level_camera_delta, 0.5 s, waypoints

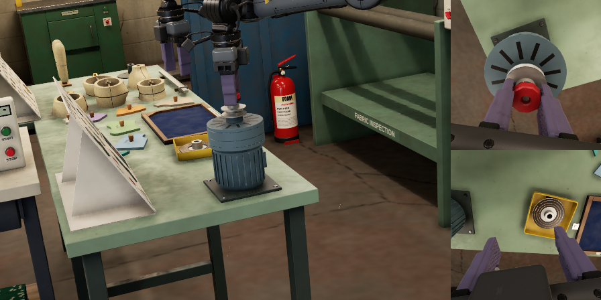R -164 387 1890, 0 100 0, -53 0 85, 73. L -30 425 1675, 0 100 0, 20 0 98, 32. Base. Camera 644, -3 31 95, 99 11 0

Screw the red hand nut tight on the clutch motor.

R500500500500500500500 L500500500500594500468 B500500500
